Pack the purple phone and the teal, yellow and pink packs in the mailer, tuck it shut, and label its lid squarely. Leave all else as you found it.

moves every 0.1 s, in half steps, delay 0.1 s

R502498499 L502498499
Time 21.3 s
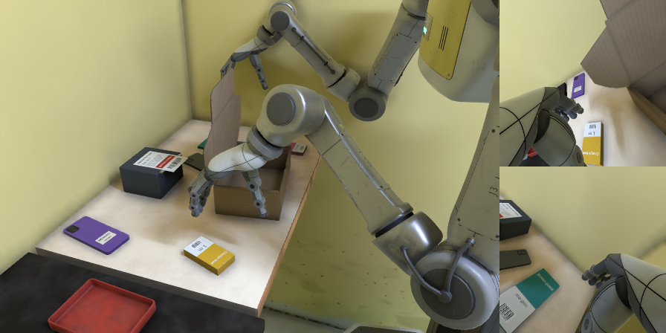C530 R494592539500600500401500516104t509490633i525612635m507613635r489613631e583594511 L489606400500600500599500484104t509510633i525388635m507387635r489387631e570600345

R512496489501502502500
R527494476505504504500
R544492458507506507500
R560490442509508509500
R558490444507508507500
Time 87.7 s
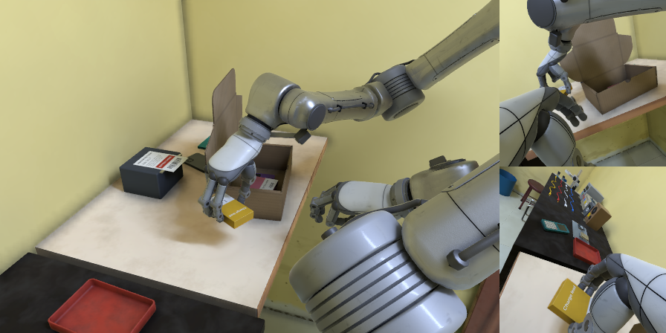C530 R489610408489599506426496433047t513518634i526581635m507581635r489545562e585575468 L542615399486591538592526472068t512492634i526407635m506407635r489456571e523558303

R549470610500534500500
R540476614499534498500
R534482619498534497500
R527490616498532497500
R521502601498528497500
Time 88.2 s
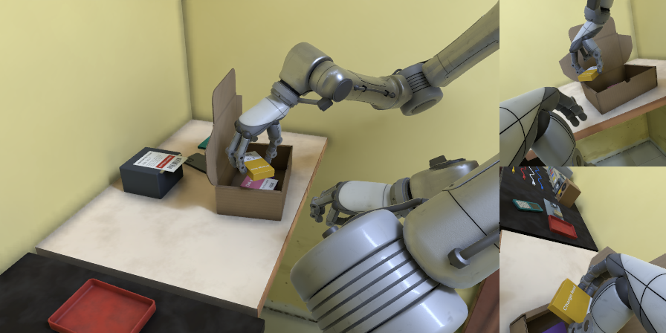C530 R501602438492599509409496459047t513518634i526581635m507581635r489546562e603578482 L542615399486591538592526472068t512492634i526407635m506407635r489456571e523558303

R514516578498522497500
R508530549499514498500
R504534522500508500500
R504522505
hold
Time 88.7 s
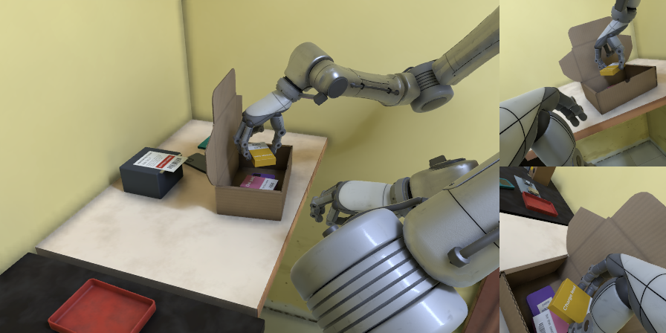C530 R504608456495600507403497476047t513518634i526581635m507581635r489546562e611579486 L542615399486591538592526472068t512492634i526407635m506407635r489456571e523558303

hold
R502498499
R502502499
R500522500
R500544500
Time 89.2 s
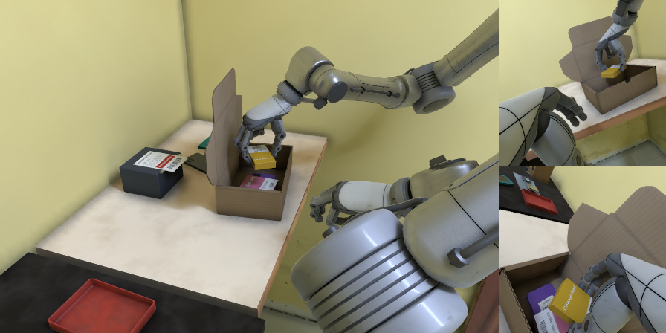C530 R504609456495600508403497476047t513518634i526581635m507581635r489546562e611579486 L542615399486591538592526472068t512492634i526407635m506407635r489456571e523558303

R502558499
R502560499
R502550499
R502532499t500506499i500497500m500498499
R503516500t500502500i500499500m500499500
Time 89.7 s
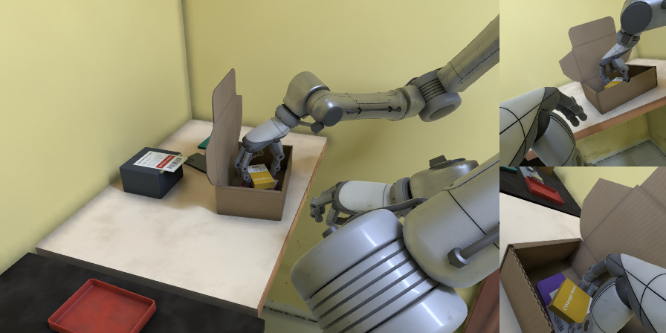C530 R503624456495600508403497476047t513518634i526581635m507582635r489546562e614583482 L542615399486591538592526472068t512492634i526407635m506407635r489456571e523558303

Rt500499500i500501500m500501500
hold
R502496499t500499500i500501500m500501500
Rt500499500i500501500m500501500
Rt500497500i500503500m500503500
Rt499496500i500504500m500504500
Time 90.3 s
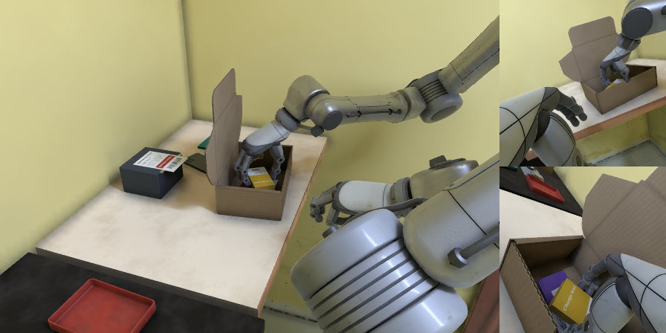C530 R503625456495600508403497476051t513516634i526583635m507584635r489546562e614583481 L542615399486591538592526472068t512492634i526407635m506407635r489456571e523558303

Rt500498500m500504500r500498504
Ri500502500r500499505
Rr500499506
Ri500501500r501499505
Rr501499504
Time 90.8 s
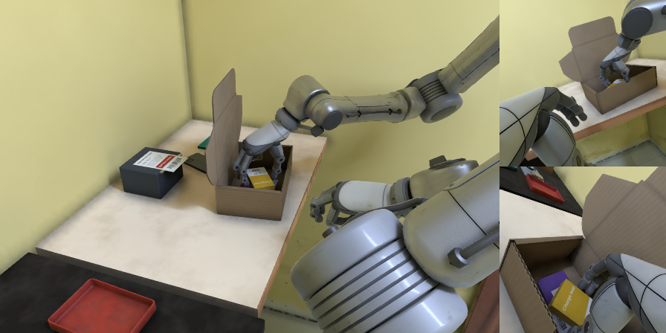C530 R503625456495600508403497476058t513514634i526587635m507588635r489545568e614583481 L542615399486591538592526472068t512492634i526407635m506407635r489456571e523558303

hold
hold
Re497508485
Re498526457
Re498538432
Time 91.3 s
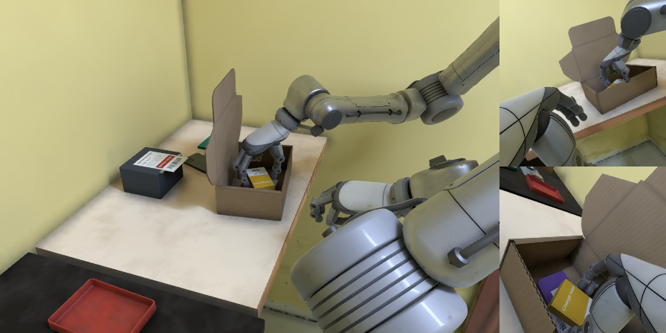C530 R503625456495600508403497476058t513514634i526588635m507588635r490544571e615584480 L542615399486591538592526472068t512492634i526407635m506407635r489456571e523558303

Re496538422
Re493532419
Re489524427
hold
hold
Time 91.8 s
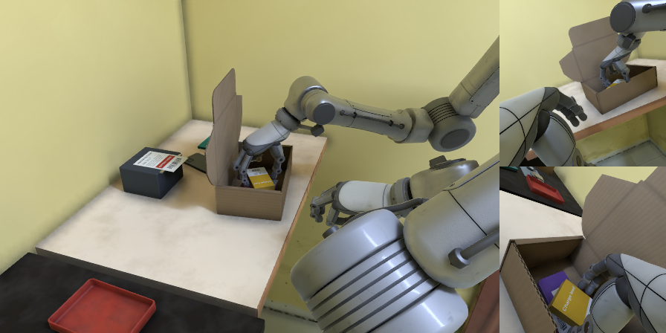C530 R503625456495600507403497476058t513514634i526588635m507588635r490544571e615593460 L542615399486591538592526472068t512492634i526407635m506407635r489456571e523558303

hold
R503474500
R502448499
R502428499
R504420502e474488511
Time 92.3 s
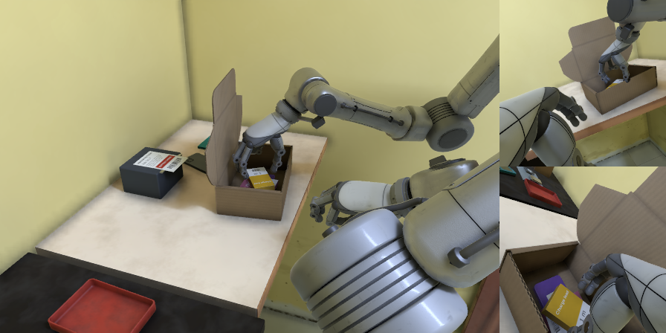C530 R503618456495600508403497476058t513514634i526588635m507588635r490544571e614592461 L542615399486591538592526472068t512492634i526407635m506407635r489456571e523558303

R514428519
R526444540498500501500
R541452571498502504500
R550456597498506504500
R550468614498510504500
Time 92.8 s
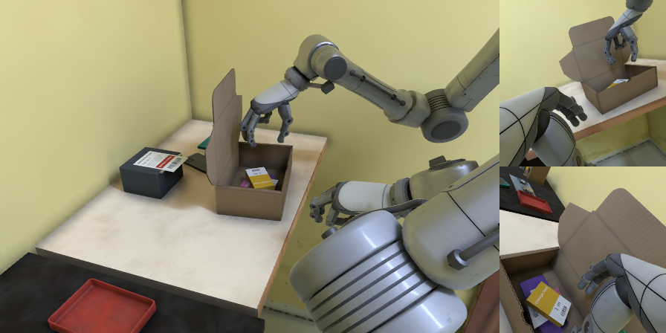C530 R509601467493599507403494477058t513514634i526588635m507588635r490544571e614590468 L542615399486591538592526472068t512492634i526407635m506407635r489456571e523558303

R542484620497512502500
R524502623497514500500e520482542
R506518624496516498500e500480534
R479530618495518496500
R455536609496518495500
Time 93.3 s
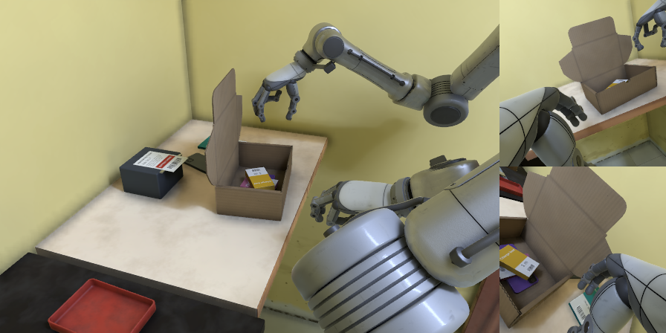C530 R515601500493600504401493489058t513514634i526588635m507588635r490544571e622585481 L542615399486591538592526472068t512492634i526407635m506407635r489456571e523558303

R426534585499514496500
R404530565498508497500
R387526545499502498500
R381528529499498498500
R393536515
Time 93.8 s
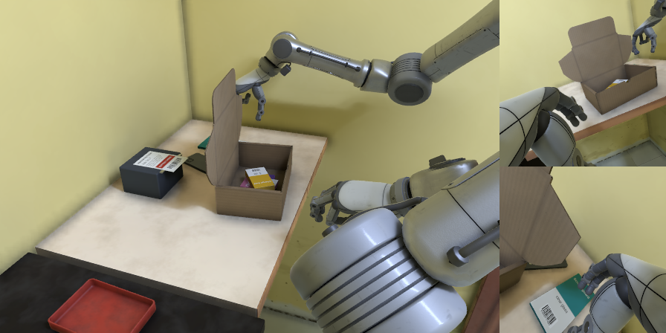C530 R488612520498600499400498497058t513514634i526588635m507588635r490544571e593568486 L542615399486591538592526472068t512492634i526407635m506407635r489456571e523558303

R413546506503496500500
R448550500
R478544496
R496526495
R501506494
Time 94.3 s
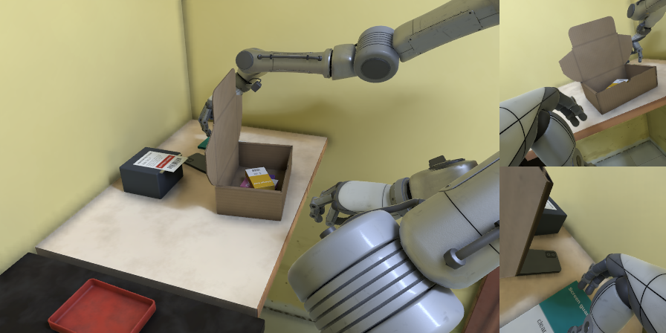C530 R475623521498600500400498495058t513514634i526588635m507588635r490544571e575555482 L542615399486591538592526472068t512492634i526407635m506407635r489456571e523558303

hold
hold
hold
hold
R504496495
R504496492
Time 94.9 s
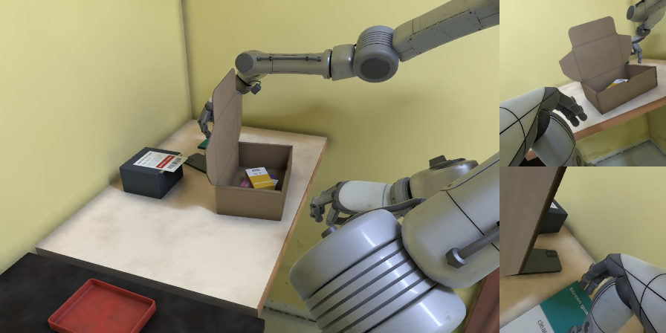C530 R474624521498600500400498495058t513514634i526588635m507588635r490544571e575556481 L542615399486591538592526472068t512492634i526407635m506407635r489456571e523558303

hold
hold
hold
R508510497
R510524497
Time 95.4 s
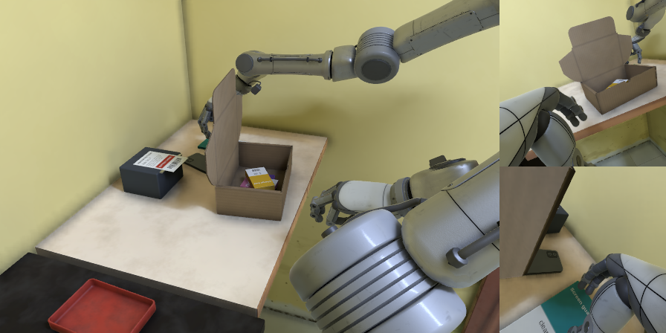C530 R475624521498600500400498495058t513514634i526588635m507588635r490544571e575556481 L542615399486591538592526472068t512492634i526407635m506407635r489456571e523558303

R509526496
R506518495
R519510492
R536500484
R560500477500498500500
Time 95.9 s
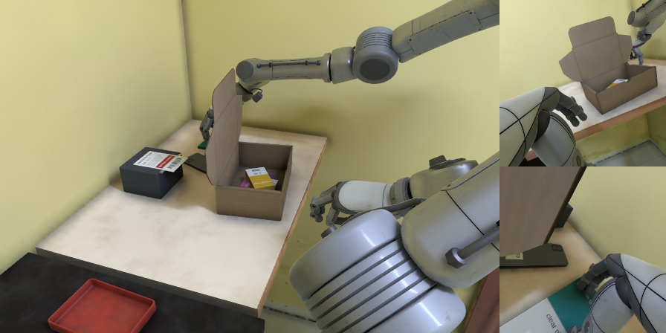C530 R476629520498600500400498495058t513514634i526588635m507588635r490544571e575557480 L542615399486591538592526472068t512492634i526407635m506407635r489456571e523558303

R576500472
R585500468498498501500
R586500465498498501500
R584500466
R583498468499496498500
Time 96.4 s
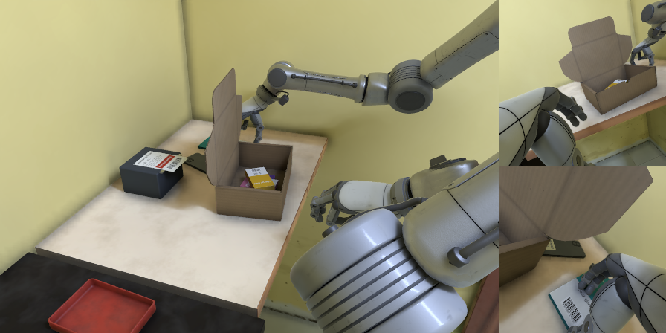C530 R495629513497600500400497494058t513514634i526588635m507588635r490544571e601577481 L542615399486591538592526472068t512492634i526407635m506407635r489456571e523558303

R583498468499496498500e576536485
R584498466
R584500466499498498500
R584498466499496498500
R584498466
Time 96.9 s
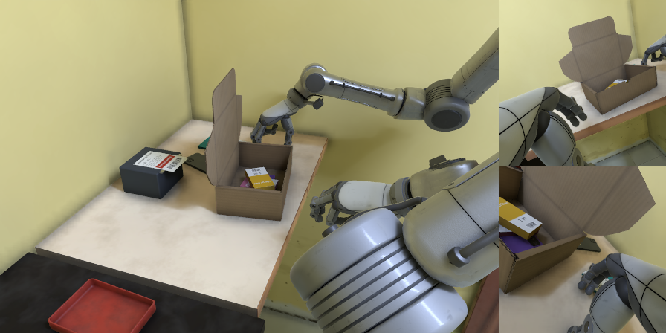C530 R519629505498600500400498491058t513514634i526588635m507588635r490544571e628589477 L542615399486591538592526472068t512492634i526407635m506407635r489456571e523558303

R581498469
R569498473499498498500
R557498476
R542500482500498500500
R531498488
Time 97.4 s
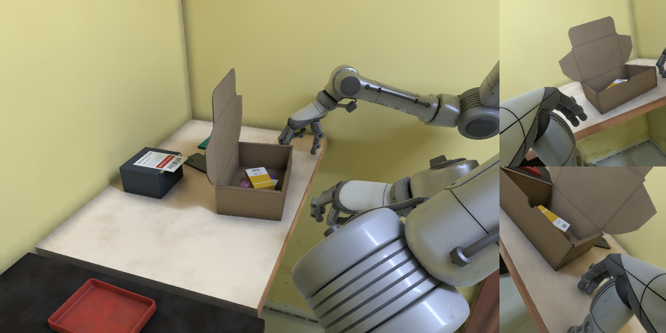C530 R537629498498600500401498489058t513514634i526588635m507588635r490544571e645592474 L542615399486591538592526472068t512492634i526407635m506407635r489456571e523558303

R517498493
hold
hold
hold
hold
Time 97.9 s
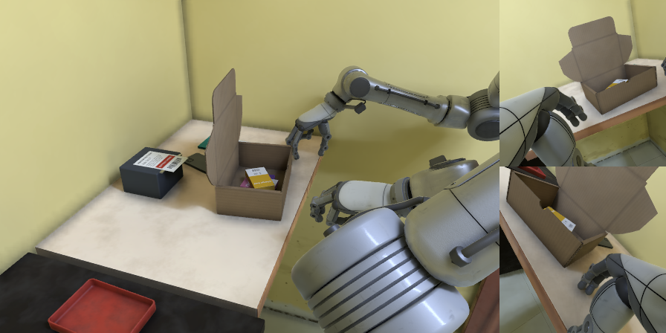C530 R540630497498600500401498489058t513514634i526588635m507588635r490544571e647592473 L542615399486591538592526472068t512492634i526407635m506407635r489456571e523558303

hold
R500498500
hold
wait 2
R497480500t499497500i500503500m500503500e487500502
R488462504499502498500t499493500i500507500m500507500
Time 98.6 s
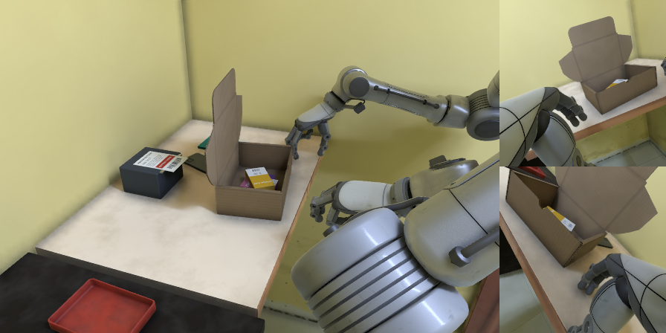C530 R539630498498600500401498489058t513514634i526588635m507588635r490544571e646592473 L542615399486591538592526472068t512492634i526407635m506407635r489456571e523558303

R468458513496508495500t499492500i500508500m500507500
R443462524495514494500t499495500m500505500
R419472534494520492500
R402484541493524490500
R393492543493526490500
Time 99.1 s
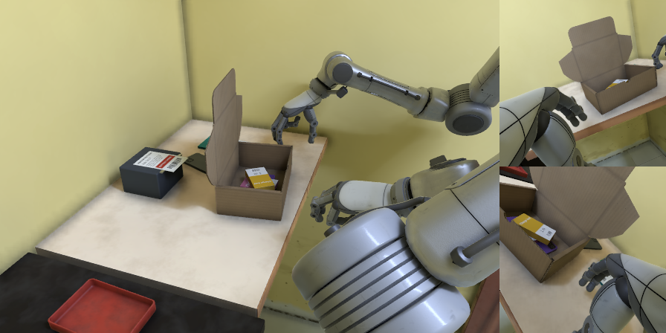C530 R525621504503600496400503501074t511506634i526596635m507596635r490544571e625587479 L542615399486591538592526472068t512492634i526407635m506407635r489456571e523558303

R393498543495528494500
R393502540502530499500
R394506534507532503500
R400508522510528507500
R411508513514524509500
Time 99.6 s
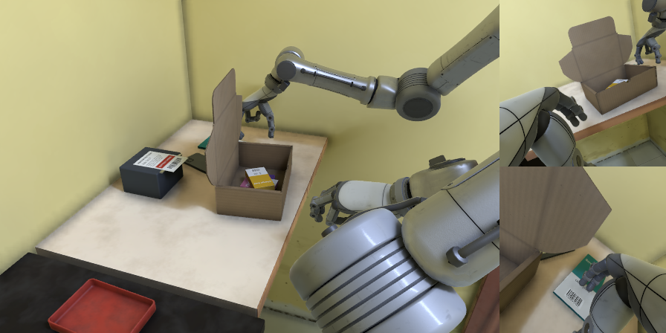C530 R499622513506599491403508524074t511506634i526596635m507596635r490544571e600579478 L542615399486591538592526472068t512492634i526407635m506407635r489456571e523558303

R433506506515518507500
R455502503512512506500
R480500502
hold
R502498499
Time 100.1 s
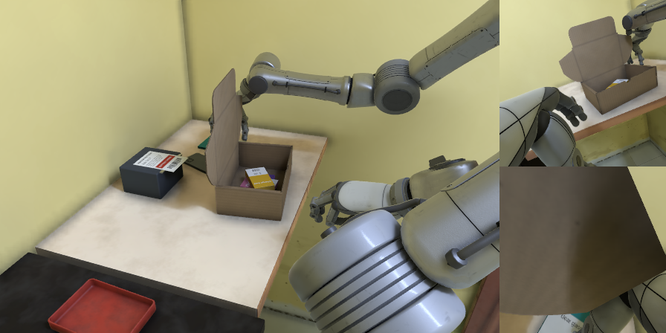C530 R482623516500600499408501538074t511506634i526596635m507596635r490544571e587573473 L542615399486591538592526472068t512492634i526407635m506407635r489456571e523558303

hold
hold
Rt501509501i501511499m500505501r500499502
Rt505531502i505531491m500523500r499500521
Rt511561493i508543482m499547492r496525551
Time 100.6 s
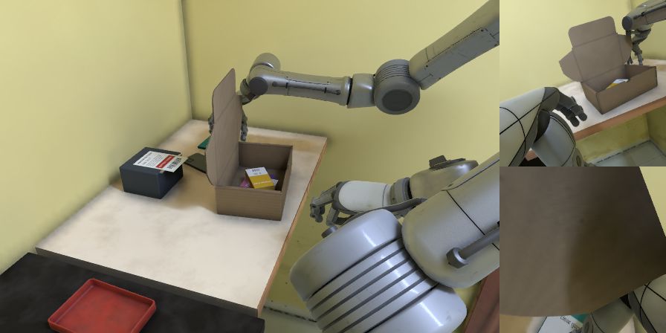C530 R482623516500600500408500538075t513517636i528611633m507605637r489542578e587573473 L542615399486591538592526472068t512492634i526407635m506407635r489456571e523558303

Rt512566483i509544471m499555479r490580550
Rt510549481i506526479m499541476r487608509
Ri503515484m500522481r491582479
Rt502508495m500511488r496536476
Rt501504498m500506493r499512487
